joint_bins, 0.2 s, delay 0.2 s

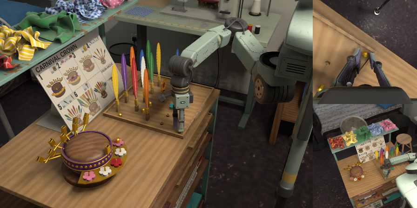R joints 57 100 -86 137 -75 81 45, 531 92 39, -7 10 -99, -55 83 12, 23. Torso joints 602. Base. Camera 154 1132 874, 35 -76 -56, -91 -42 1

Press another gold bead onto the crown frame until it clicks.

128 128 128 128 128 128 129 0 128 128 128 128
